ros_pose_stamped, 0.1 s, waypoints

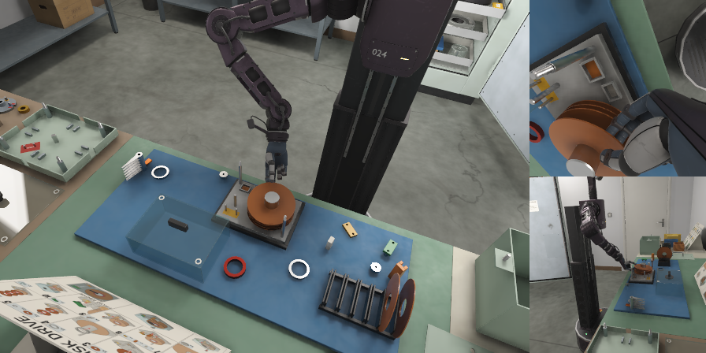R 395 -201 92, 92 37 -15, -14 -6 -99, 13, tips 13 27 104, 20 52 106, 6 52 105, -8 34 55, -18 33 49. Base. Camera 987 -20 799, -63 -22 -74, -37 93 5
pose: {position: {x: 0.3946, y: -0.2006, z: 0.0924}, orientation: {x: -0.628, y: 0.423, z: -0.368, w: 0.539}}
gripper: {position: 0.0128}
thumb: {thumb_x: 0.0127, thumb_y: 0.0268, thumb_z: 0.1044}
index: {index_x: 0.0197, index_y: 0.0524, index_z: 0.1057}
middle: {middle_x: 0.0055, middle_y: 0.0520, middle_z: 0.1053}
ring: {ring_x: -0.0084, ring_y: 0.0341, ring_z: 0.0550}
little: {little_x: -0.0182, little_y: 0.0332, little_z: 0.0489}
base: {forward: 0.0000, left: 0.0000, turn_left: 0.000}

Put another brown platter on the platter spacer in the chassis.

pose: {position: {x: 0.3730, y: -0.2092, z: 0.1192}, orientation: {x: -0.628, y: 0.422, z: -0.367, w: 0.541}}
gripper: {position: 0.0129}
thumb: {thumb_x: 0.0118, thumb_y: 0.0269, thumb_z: 0.1046}
index: {index_x: 0.0196, index_y: 0.0523, index_z: 0.1057}
middle: {middle_x: 0.0058, middle_y: 0.0526, middle_z: 0.1049}
ring: {ring_x: -0.0084, ring_y: 0.0341, ring_z: 0.0552}
little: {little_x: -0.0179, little_y: 0.0332, little_z: 0.0490}
base: {forward: -0.0001, left: -0.0004, turn_left: 0.000}
